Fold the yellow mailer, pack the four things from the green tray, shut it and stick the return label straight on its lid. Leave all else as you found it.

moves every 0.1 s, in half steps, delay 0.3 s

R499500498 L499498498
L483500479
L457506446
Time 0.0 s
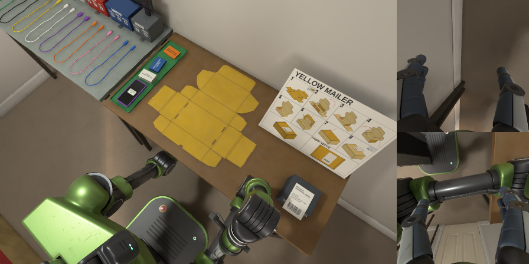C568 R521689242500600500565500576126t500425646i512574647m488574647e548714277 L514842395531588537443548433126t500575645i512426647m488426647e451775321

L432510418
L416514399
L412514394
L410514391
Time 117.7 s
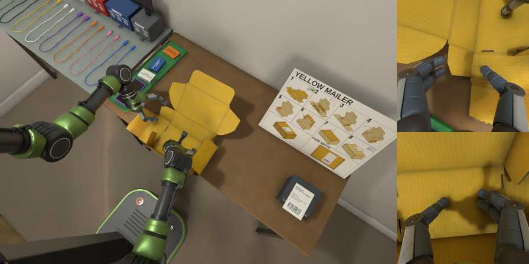C568 R482731327530589534583493445054t500464646i512535646m488535647e460658218 L454722371567575497460533415066t500542645i512459647m488459647e388650316

L515522469457478511500
hold
Rm500502500 L502504492493496502500
Rt500486500
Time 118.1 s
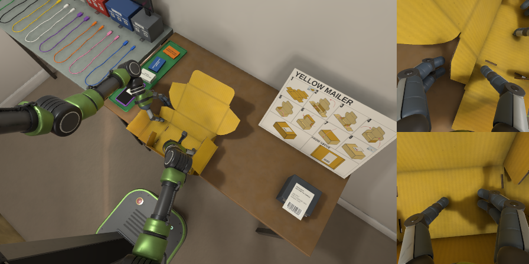C568 R482731327530589534583493445054t500464646i512535646m488535647e460658218 L458728369560578484480495402066t500542645i512459647m488459647e395642329

Rm500503500
Rm500503501
L493494494499492498500
L483484479496476491500
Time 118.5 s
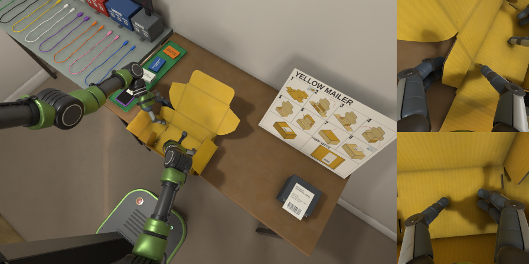C568 R482731327530589534583493445054t500464645i512535646m488535646e460658218 L458728367559578482483490402066t500542645i512459647m488459647e395642329

L474474461494460486500
Rt500486501 L473468442490450483500
L478466429486446484500
Rm500504501 L491468423476442483500
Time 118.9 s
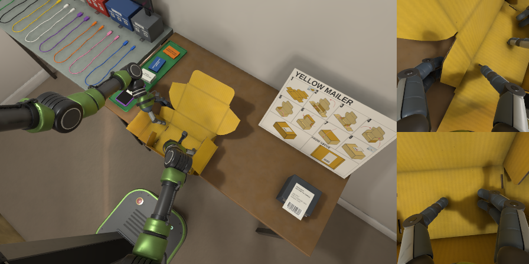C568 R483731327530589534583493445055t500463645i512535646m488535646e460658218 L457727366562577485490489401066t500542645i512459647m488459647e390648320

L503474422463440483500
Rt500486502 L518480428453440483500
L530484440446442485500
Rm500505502 L540490453444442486500
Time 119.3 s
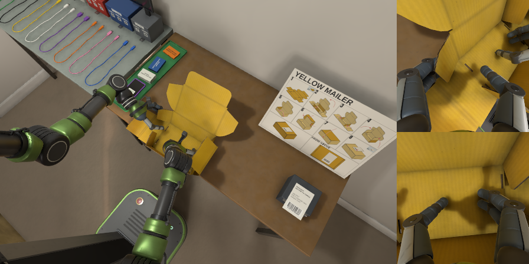C568 R483731327530589534583493445055t500463645i512535646m488535646e460658218 L455723357569572497514483403066t500542645i512458647m488459646e380656303

L549496466444442486500
L557500477448438485500i500501500
Rm500505501 L563502489454436485500
L571506499466434486500i500502500
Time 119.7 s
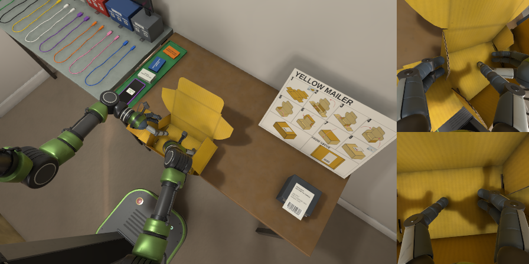C568 R482731327530589534583493445055t500464646i512535646m488535647e460658218 L458719347575566502541457420067t500542645i512458647m488458646e374658289

L571510508476440489500
L550510508485456494500
L527508506
Li500502500
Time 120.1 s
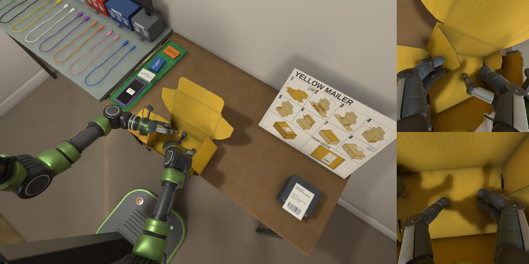C568 R482731327530589534583493445055t500463646i512535646m488535647e460658218 L470719345577562514561435454067t500542645i512458647m488459646e371658282

Rt500486500
Rm500506500
L501502502
hold
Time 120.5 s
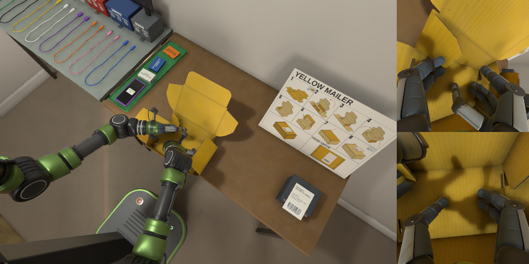C568 R482731327530589534583493445055t500463646i512535646m488535647e460658218 L474720346576562522565432467066t500542645i512459646m488459646e371658281

hold
L501502502
Li500500501
hold
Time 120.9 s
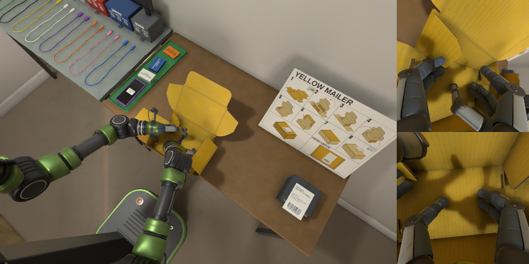C568 R483731327530589534583493445056t500463645i512535646m488536646e460658218 L474720346576562522565432467066t500542645i512460646m488459646e371658281

hold
Rt500487501 L499502502i500499500
L494500500502504501500t500505500i500494500m500495500
L470496498506524502500t500513500i500483499m500487500
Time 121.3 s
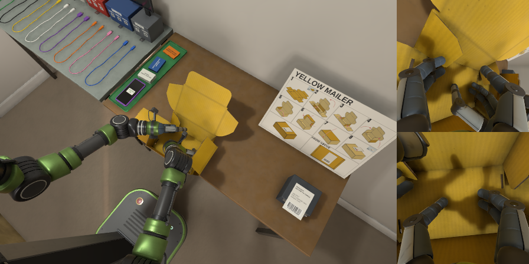C568 R483731327530589534583493445056t500463645i512535646m488536646e460658218 L475720346576561522565432467066t500542645i512460647m488459646e371658281

Rm500504501 L443494494513546504500t500516500i500478499m500484500
L431496495523560508500t500511500i500480498
L430500499532564513500i500487498
L435502509539562515500i500499500
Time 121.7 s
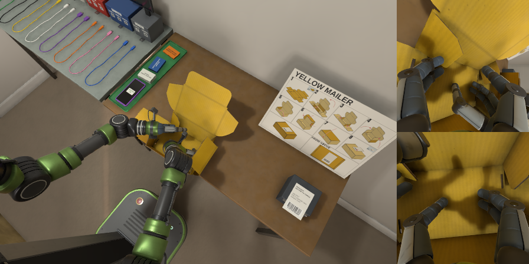C568 R483731327530589534583493445056t500463645i512535646m488536646e460658218 L473720346576561521564432464076t500547646i512454647m488454647e371658281

L443502519546560515500i500506501
L450506531550556514500i500507501
L454508539546546515500
L454506537514516518500i500502500
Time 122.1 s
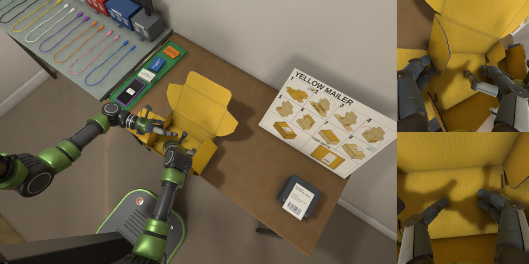C568 R483731327530589534583493445056t500463645i512535646m488536646e460658218 L462719345577564505549446432102t500558646i512436646m488443647e373658286

Rm500504502 L454500531479484523500
Rt500487502 L452498522453458528500i500501500
L452498515440446529500
Rm500504501 L454498510436444530500
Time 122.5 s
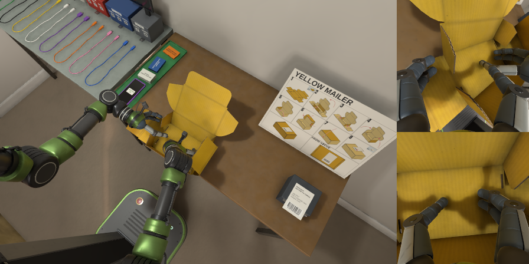C568 R483731327530589534583493445056t500463645i512535646m488536646e460658218 L454720351572569502537464415099t500558646i512442646m488442647e375658291

L456500508434444529500
Rt500487501 L459500505432444528500
Rm500503500 L462502504432442527500
L466502501432442527500
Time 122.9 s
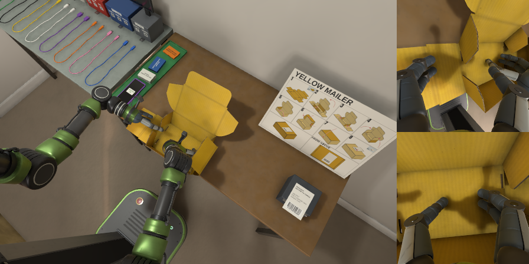C568 R482731327530589534583493445056t500463646i512535646m488536647e460658218 L447720353562579498561451438099t500558646i512442646m488442647e374658288

Rt500487500 L473504501432442527500
L481506501433442525500
L489508503433440525500
L499510502433440523500
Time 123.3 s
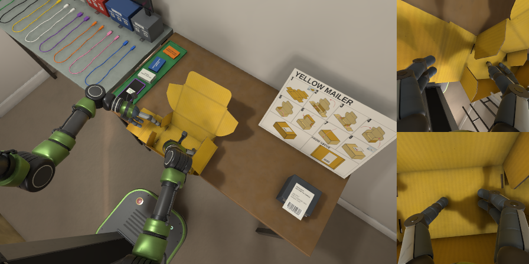C568 R482731327530589534583494445056t500463646i512535646m488536647e460658218 L440720353550585483584447486099t500558646i512442646m488442647e372658286

L510514503434438521500
L521520500436436519500
Rt500488501 L530528496437434517500
Rm500502501 L540536491438434514500
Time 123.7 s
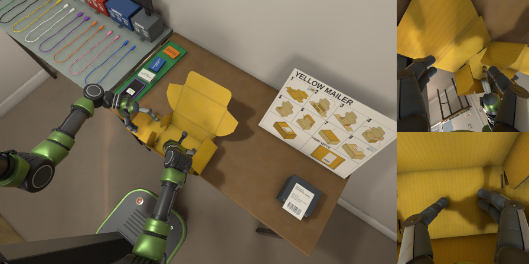C568 R483731327530589534583493445056t500463645i512535646m488536647e460658218 L438722353547582468587463531099t500558646i512442646m488442647e373658287

L546540486445436511500
L534530489460454508500
L521518493
hold
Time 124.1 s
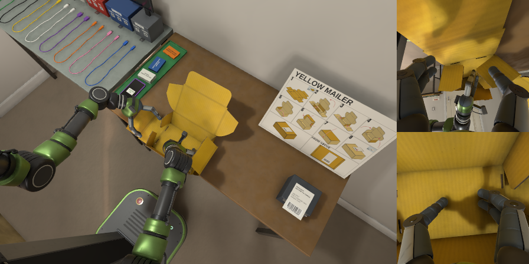C568 R483731327530589534583493445056t500463645i512535646m488536647e460658218 L442725352552575458574485565099t500558646i512442646m488442647e373658287

hold
hold
hold
hold
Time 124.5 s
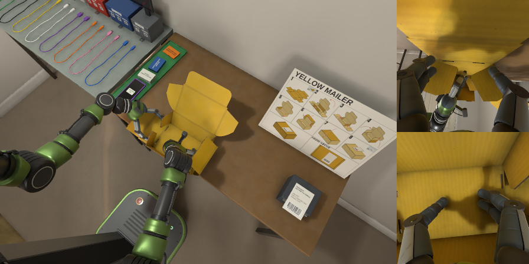C568 R483731327530589534583493445056t500463645i512535646m488536647e460658218 L447729350558569457560500580099t500558646i512442646m488442647e373658287

hold
hold
L498500499
hold
Rt500489501m500501501
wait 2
Lt500501500
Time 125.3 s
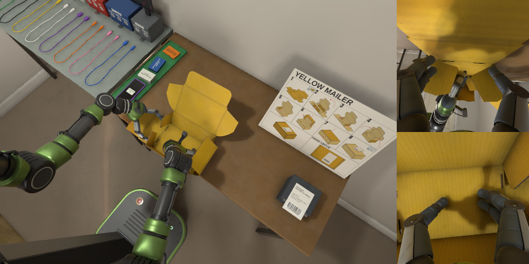C568 R483731327530589534583493445056t500463645i512535646m488536647e460658218 L447729350558570457560500580099t500558646i512442646m488442647e373658286

Lt500509499i500492499m500492499
Lt500524494i500477495m500477495
Lt500533488i500468489m500468489
Lt500531485i500469486m500468486
Lt500522486i500478487m500478487
Li500486491m500487491
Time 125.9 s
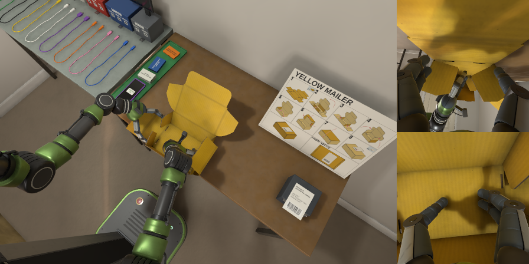C568 R483731327530589534583493445056t500463645i512535646m488536647e460658218 L447729350558570457560500580126t500575643i512427644m488427644e373658286

hold
Lt500504497i500497498
L504504499t500497502i500506504m500505503
L519516493i500506504m500505503
